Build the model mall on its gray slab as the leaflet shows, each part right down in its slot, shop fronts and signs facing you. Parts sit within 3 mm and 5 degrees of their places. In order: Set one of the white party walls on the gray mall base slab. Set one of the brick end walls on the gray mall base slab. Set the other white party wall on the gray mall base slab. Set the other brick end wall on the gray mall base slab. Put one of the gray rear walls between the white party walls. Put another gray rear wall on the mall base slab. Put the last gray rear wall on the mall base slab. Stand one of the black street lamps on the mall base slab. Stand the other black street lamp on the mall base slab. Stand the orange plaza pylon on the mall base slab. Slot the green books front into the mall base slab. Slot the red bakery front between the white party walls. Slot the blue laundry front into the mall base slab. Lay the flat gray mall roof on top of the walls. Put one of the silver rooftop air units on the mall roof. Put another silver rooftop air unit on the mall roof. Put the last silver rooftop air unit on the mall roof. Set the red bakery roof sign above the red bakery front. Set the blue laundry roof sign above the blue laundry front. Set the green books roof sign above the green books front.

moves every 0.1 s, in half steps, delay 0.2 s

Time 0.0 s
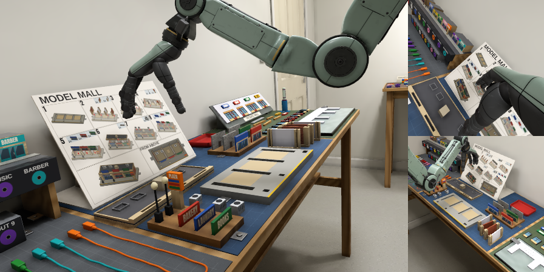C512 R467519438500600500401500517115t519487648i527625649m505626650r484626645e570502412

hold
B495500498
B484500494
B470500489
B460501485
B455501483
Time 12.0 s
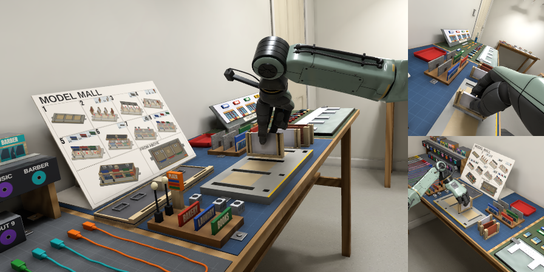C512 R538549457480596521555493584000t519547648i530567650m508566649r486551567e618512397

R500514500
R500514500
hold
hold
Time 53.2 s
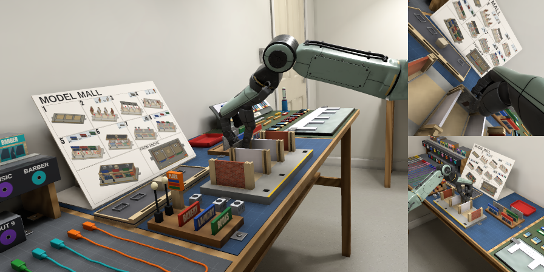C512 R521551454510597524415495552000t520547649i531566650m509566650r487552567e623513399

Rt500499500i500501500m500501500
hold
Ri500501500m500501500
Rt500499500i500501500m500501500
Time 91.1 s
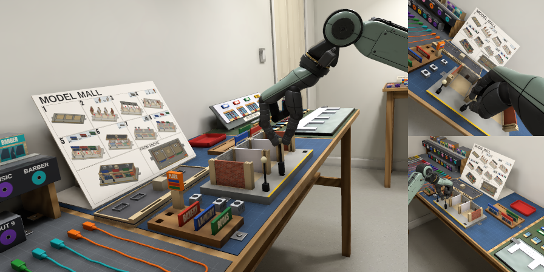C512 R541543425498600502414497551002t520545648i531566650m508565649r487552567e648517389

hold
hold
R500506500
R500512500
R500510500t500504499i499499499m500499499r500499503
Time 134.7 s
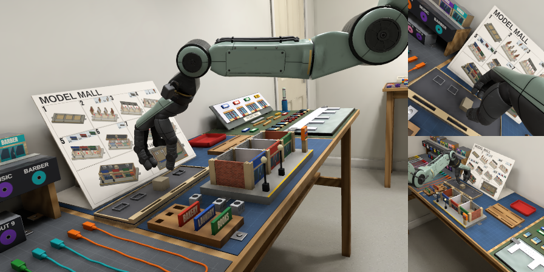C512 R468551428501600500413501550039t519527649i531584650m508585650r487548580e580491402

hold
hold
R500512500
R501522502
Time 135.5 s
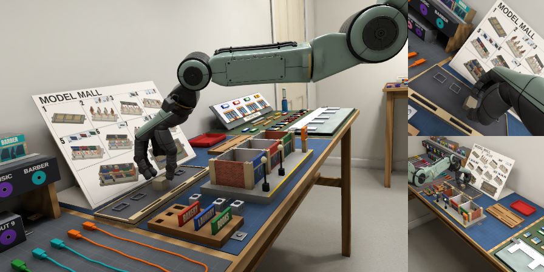C512 R467558428500600500414500550039t519527649i531584650m508585650r487548580e580491402

hold
R502504499
hold
R500500500t500504500i500498500m500498500
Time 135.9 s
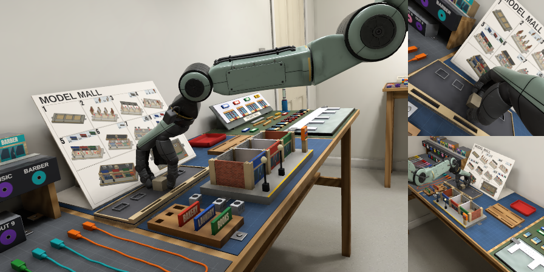C512 R467562428500600500414500550039t519527649i531584650m508585650r487548580e579491402

Rt500507500i500495500m500495500
Rt500507500i500495500
Rt500506500i500495500m500495500
Rt500501500i500495500m500495500
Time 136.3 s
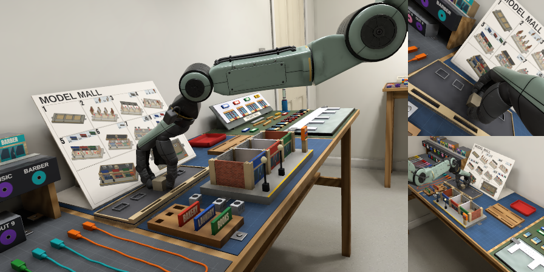C512 R467562428500600500414500550029t519532649i531580650m508581650r487548580e579490402

Rt500501499i500499500m500499500
Rt500507498i500497499m500498499r500500499
Rt501515496i499495498m500497498r500500497
Rt502518496i499493498m500494498r500500496
Rm500494498
Ri499492498r500500497
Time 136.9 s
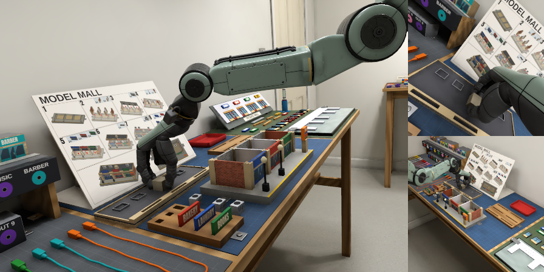C512 R468562428500600500414500550026t519534649i531579650m508579650r487548578e579491402

Rt501515496r500500497
Rm499493498r500500497
R500496500r500501497
R501482502r500501497
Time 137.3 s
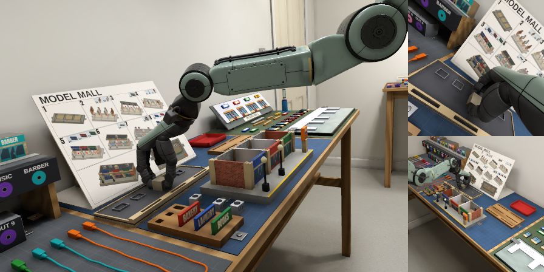C512 R467562428500600500414500550025t519535649i531579650m508579650r487548574e579491402

R504462502
R518440505t502515496m500493497r500501497
R534426509
R546424513500502500500
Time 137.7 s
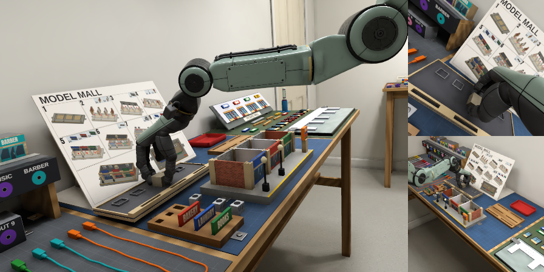C512 R468557429500600500414500550025t519535649i531579650m508579650r487549570e582493402

R557428518r500502499
R567438523499502498500
R581448526
R592466528499502498500
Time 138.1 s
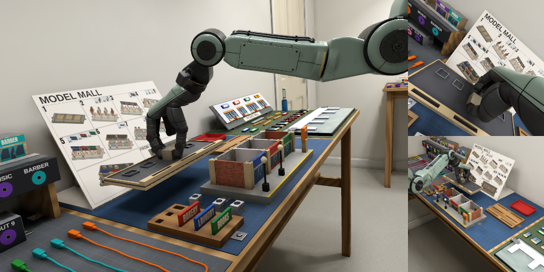C512 R479541432499600501414499551025t520535649i531579650m508579650r487551568e592500402

R601482530
R605494534501502497500
R607502533501504497500
R606506531
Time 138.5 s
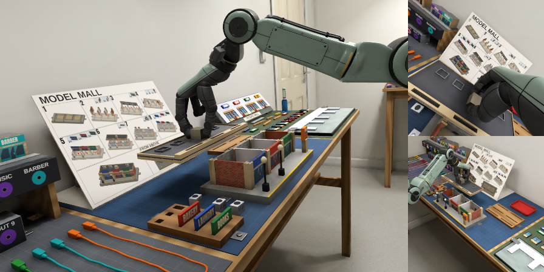C512 R500534438499600500415499552025t520535649i531579650m508579649r487552568e608508402

R604510532499502498500
R589512528
R569512522499502498500
R543512515
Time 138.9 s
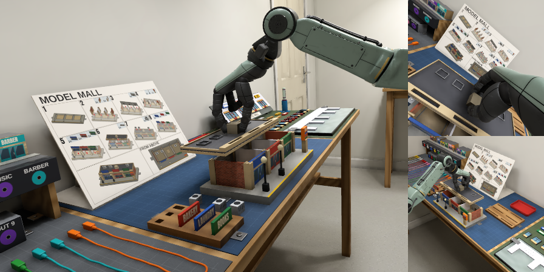C512 R522536445499600500416499554025t520535649i531579650m508579649r487552568e624514400

R519510507
R504506502
R500502500501502497500
hold
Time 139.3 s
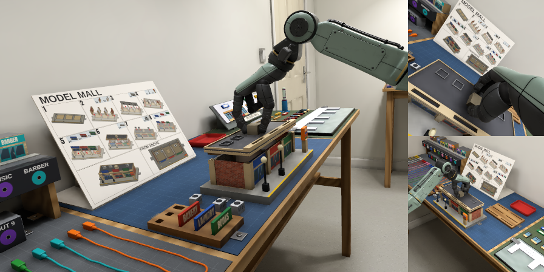C512 R530538448499600500416499554025t520535649i531579650m508579649r487552568e629515399

hold
R502502499500498500500
R502508499497498499500
R503512501
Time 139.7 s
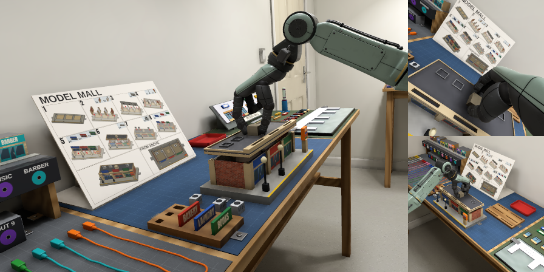C512 R530539448500600500416500555025t520535649i531579650m508579649r487552568e629515399

R501512502
R500514500
R500514500
R502512499
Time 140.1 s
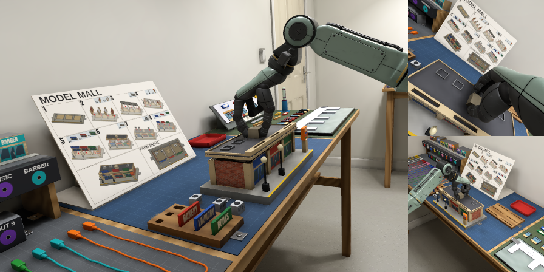C512 R530541448501600499416501554025t520535649i531579650m508579649r487552568e629515399

R502510499
R500506500
R500502500
hold
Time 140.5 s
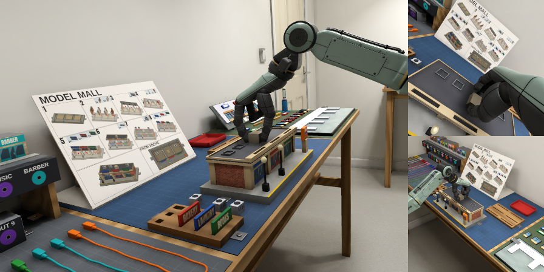C512 R530544448501600499416501554025t520535649i531579650m508579649r487552568e630515398

hold
Rt500507498i500496499m500497499
Rt500501500i500499500m500499500
Rt500499500i500501500m500501500
hold
R500502500t500499500i500501500m500501500
Ri500501500m500501500
Rt500495500i500506500m500505500r500500501
Rt500494500i500507500m500505500r500498505
Rt500493499r500497508
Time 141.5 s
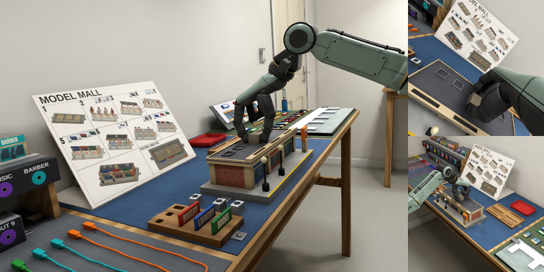C512 R530544448500600499416501554030t520532649i531581650m508581650r487552568e630515398

Ri500504500m500501500r500497508
R500494500t500499500r500499506
R500482500t500502500r500500504
R500470500i500498500
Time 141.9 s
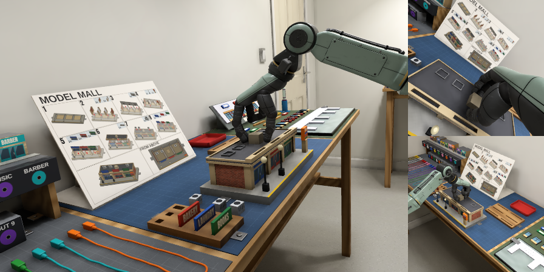C512 R531544448500600499416501554042t519525648i531587650m508585650r487549576e630515398

R500460500i500497500
R500458500i500497500
R500464500
R500478500
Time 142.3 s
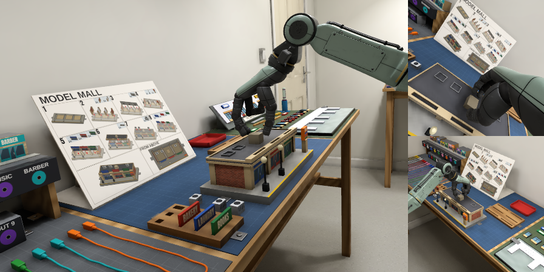C512 R530537448500600499416501554040t520527648i531586650m508585650r487549579e628514400

hold
R500498500
Rr500500501
hold
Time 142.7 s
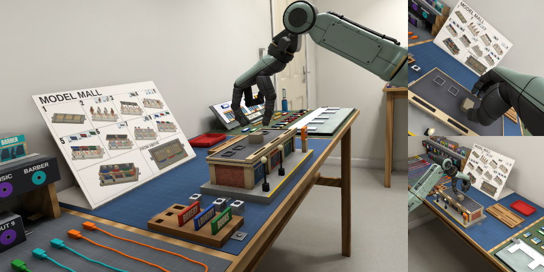C512 R531533448500600499416501554039t520527648i531585650m508585650r487549579e626514400

Rt500499501i500502501m500499500
Rt500491502i498512502m499490496
Rt500477502i496526502m498471473
Rt500467499i492532499m499471455
Rt501473498i493526497m499482454
Rt500481497i495515496m501495469
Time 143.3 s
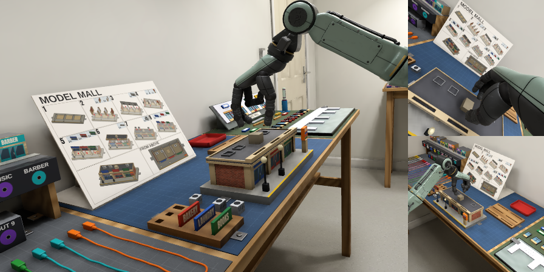C512 R531533448501600499416501554053t519512651i528605653m508563633r487549580e626514400

Ri496506498
Rm501499493
hold
R498500494501496502500t500507501i499496501
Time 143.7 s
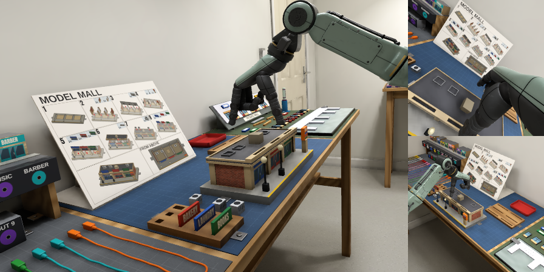C512 R531533448501600499416501554082t519487648i521624649m507553592r487549580e626514400

R494500487499488503500t500511501i499492501
R490500478498482501500t500512501i500490502
R489498469496478500500t500510500i500490500
R487498465496474500500t500510500i500490500
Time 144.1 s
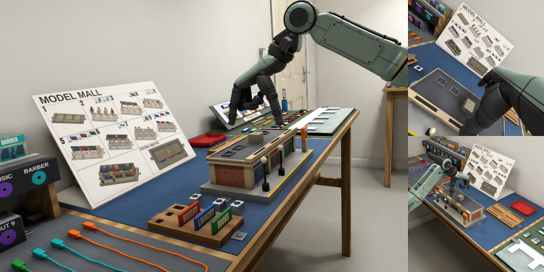C512 R530533446499600499413500549071t520496649i519618650m508552590r487549580e627514400

R486498464497472502500t500511500i500490500
R486500464497472502500t500511500i500490500
R486500464496472500500t500511500i500489500
R486500464494472502500t500510500i500489500
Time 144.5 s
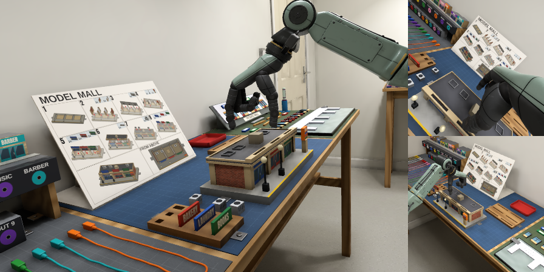C512 R527533438499600496405501531051t520509649i519606650m508552590r487549580e626514400

R486500464494472502500t500509500i500489500
R487502465496472500500t500509500i500489500
R486502464496472500500t500509500i500489500
R486502464496472500500t500508500i500495500
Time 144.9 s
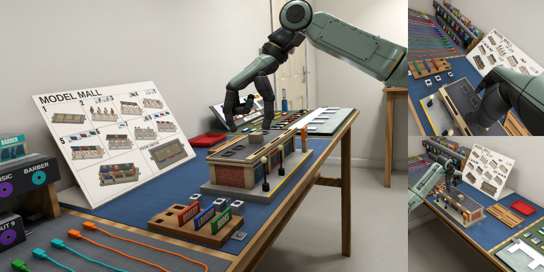C512 R524533430500600493400501510032t519521649i519592650m508552590r487549580e623513401

R486502464496472500500t500503500i500495500
R486504464496472500500t500499500i500499500
R486506464494472499500t501503499i501494499m500500499r500500499
R486504464494472499500t500501500i500498500m500501500r500499500
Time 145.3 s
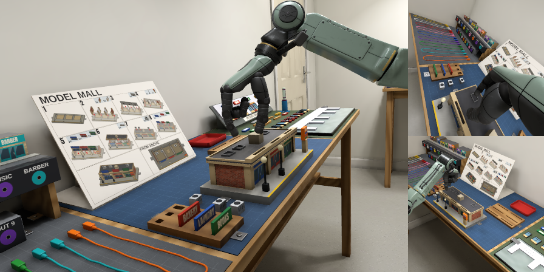C512 R521534421502600491401501488020t519529649i520584650m508552590r487549580e620512402

R486504464496472500500t500503500i500497500
R486508464496472500500t500506499i500494499m500500498r500500498
R484508465494472499500t500501500i500501500m500500501r500501500
R484508465496474498500m500500501
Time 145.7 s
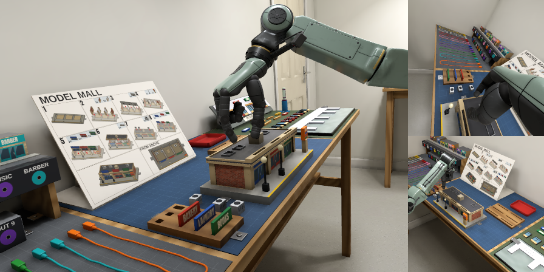C512 R518535413504599488406500467017t520530649i520580650m508553589r487548580e615511403

R484508465496474498500r500500501
R486510464496472498500
R486510464496472498500
R486514464496474498500
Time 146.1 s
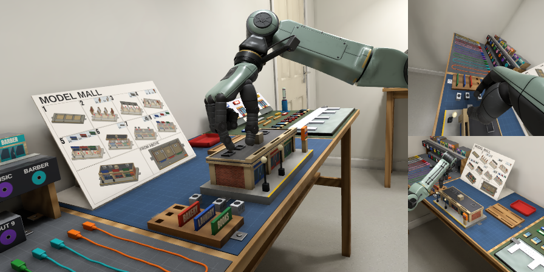C512 R515537405509599487415501448017t520531649i520581650m508553590r487549580e608508404

R486522464496474498500
R487530465497474499500
R488536470497476499500
R491544475497482499500
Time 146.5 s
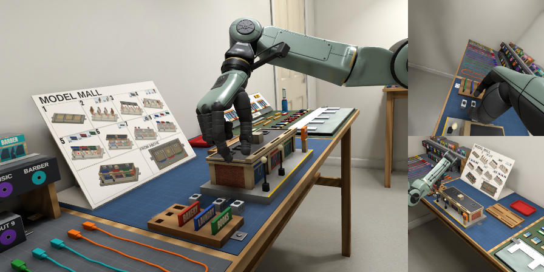C512 R511542396514598487429501429017t520531649i520582650m508553590r487549580e601505404

R494550483497488499500
R496548491499492498500
R498540497
R500526500
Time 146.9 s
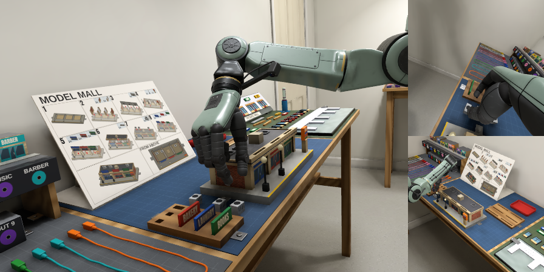C512 R510552392517598487438500422017t520531649i520582650m508553590r487549580e598503403

hold
R500500500
hold
hold
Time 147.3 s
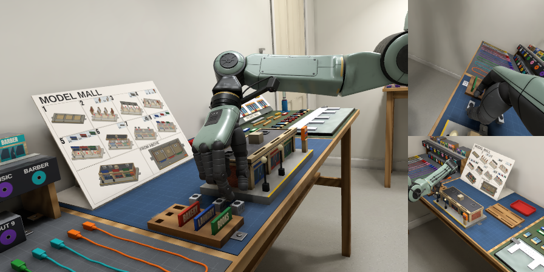C512 R510556392517598487438500422017t520531649i520582650m508553590r487549580e598503403

R498514501
R498528501500502500500
R500536500
R500534500
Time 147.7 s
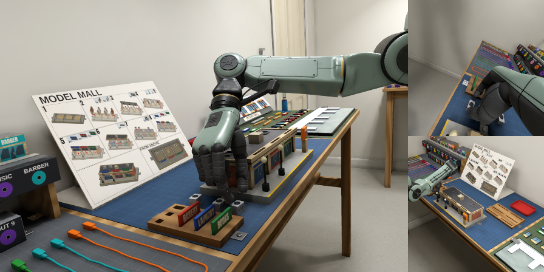C512 R510559392517598487437500422017t520531649i520582650m508553590r487549580e598503403

R500522500
hold
hold
Rt500502500i500498500
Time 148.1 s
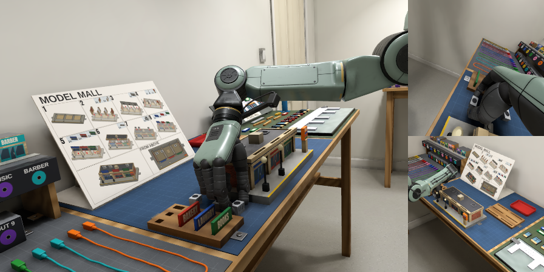C512 R510564392517598487437500422017t520531649i520582650m508553590r487549580e598503403

Rt500506500i500495500
hold
Rt500505500i501495500
Rt500501500i500498500
Rt500504499i501495499m500500498r500500498
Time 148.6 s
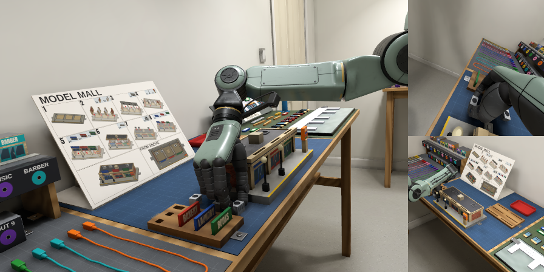C512 R510564392517598487437500422011t520535649i520578650m508553590r487549580e598503403

Rt501507498i501492498m500499496r500500496
hold
Rt500508498i501491498m500500496r500500496
Rm500500496r500500497
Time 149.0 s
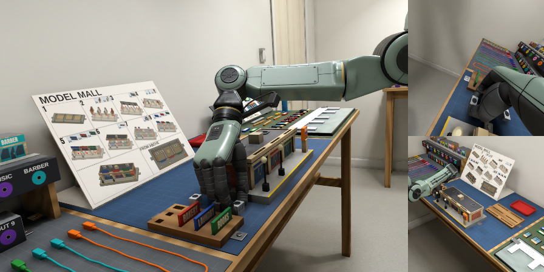C512 R510564392517598487437500422010t520536649i521577650m508552587r487549577e598503403

Ri501492498m500500496r500500497
R500496500t501508498m500500496r500501497
R500480500
R500460504m500500496r500501497
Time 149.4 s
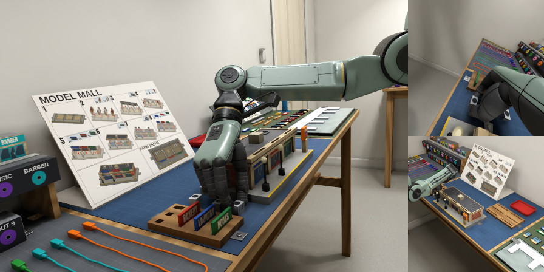C512 R510564392517598487437500422010t519536649i521576650m508552582r487549573e598503403

R500440514
R499424524500498500500m500500497r500501497
R499418539500496500500
R499422550500496500500m500501498r500501498
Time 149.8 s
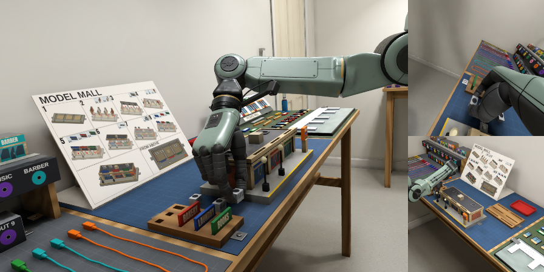C512 R510553394516598487437500422010t519536649i521576650m508552578r487550570e597503405

R499440565499494498500
R499458579499492498500
R500478588499492498500
R500494588500492500500
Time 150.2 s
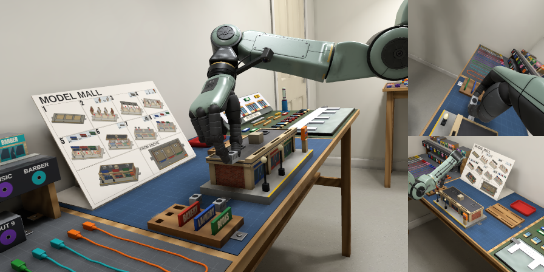C512 R509538406516598488440500420010t519536649i521576650m508553576r487551567e592498412

R499504572502494499500
R500508552502496499500
R500508526
R500506507
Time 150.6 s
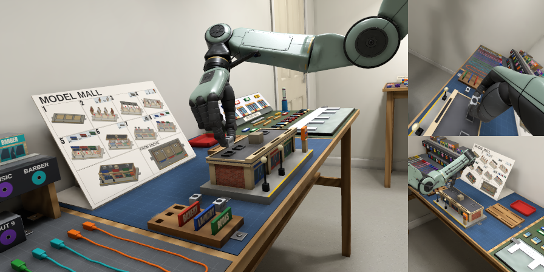C512 R509537424517598488444500417010t519536649i521576650m508553576r487551567e588492420

R500504500
hold
hold
hold
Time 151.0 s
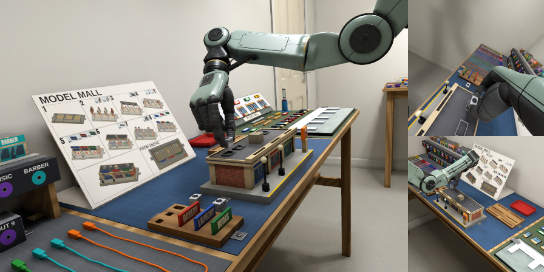C512 R510539426517598489445500417010t519536649i521576650m508553576r487551567e588492421

R500502500499504503500
R501504502500506504500
R501508502
R501512502
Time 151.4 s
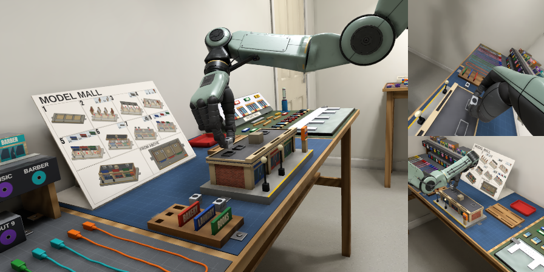C512 R509539426515598488443499418010t519536649i521576650m508553576r487551567e589493421

R500514500
R500514500
R500514500
R500512500
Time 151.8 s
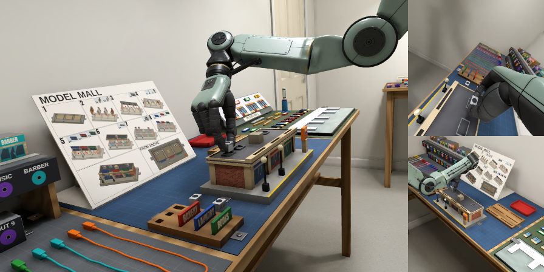C512 R509542426515598488443499418010t519536649i521576650m508553576r487551567e590494420

R500506500
hold
hold
Rt502506499i501494499
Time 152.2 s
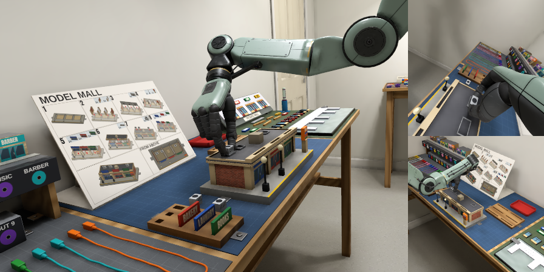C512 R509544426515598488443499418010t520536649i521577650m508553576r487551567e590494420

Rt500502500i500498500
Rt500499500i500501500
hold
Rt500499500
Rt500499500i500501500
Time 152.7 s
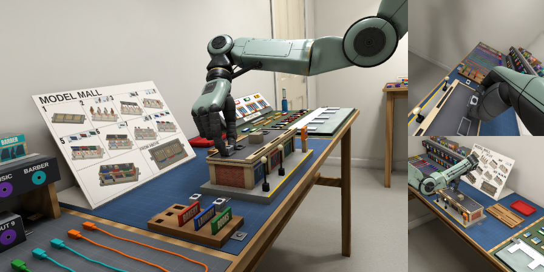C512 R509543426515598488443499418012t520535649i521578651m508553576r487551567e590494420

Rt500497500i500503500
Rt500496500i499504500
Rt500497500m500499503r500499503
Rm500499507r500499506
Rm499501508r500499506
